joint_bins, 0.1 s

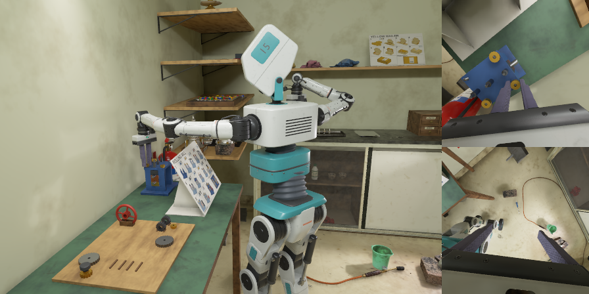R joints 168 82 -135 118 -66 115 -143, 299 -400 339, 0 0 -100, 0 -100 0, 128. L joints 87 38 -77 38 -100 95 -164, 606 438 168, 0 0 -100, -30 96 0, 26. Torso joints 387. Base. Camera -958 1050 659, 79 -56 -24, -58 -81 -2

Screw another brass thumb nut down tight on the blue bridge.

128 129 128 128 128 128 128 255 128 129 128 129 128 128 129 71 128 128 128 128
